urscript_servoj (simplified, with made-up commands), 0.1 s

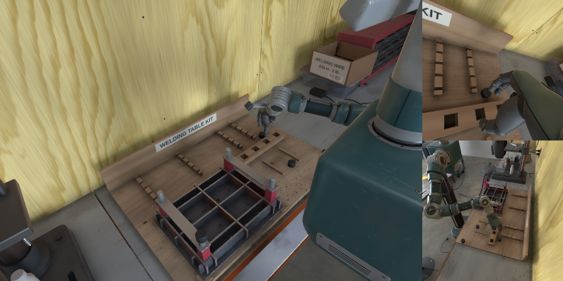R joints 17 56 -22 107 25 -82 66, 520 -378 108, 0 0 -100, 76 -64 0, 56, tips 15 11 124, 24 82 125, 6 82 126, -10 40 66, -22 39 59. Torso joints 795. Base. Camera 25 371 749, 58 -53 -62, -70 -71 -6
servoj([0.2969, 0.9809, -0.3813, 1.8591, 0.4342, -1.4321, 1.1563])
rq_move(107)
set_thumb([0.015, 0.011, 0.124])
set_index([0.024, 0.082, 0.125])
set_middle([0.006, 0.082, 0.126])
set_ring([-0.010, 0.040, 0.066])
set_little([-0.022, 0.039, 0.059])
set_torso([0.795])
set_base([0.000, 0.000, 0.0000])

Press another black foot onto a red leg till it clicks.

servoj([0.3595, 0.9138, -0.3982, 1.7420, 0.3620, -1.4798, 1.2133])
rq_move(106)
set_ring([-0.010, 0.040, 0.065])
set_little([-0.021, 0.039, 0.059])
set_base([0.000, 0.000, -0.0002])
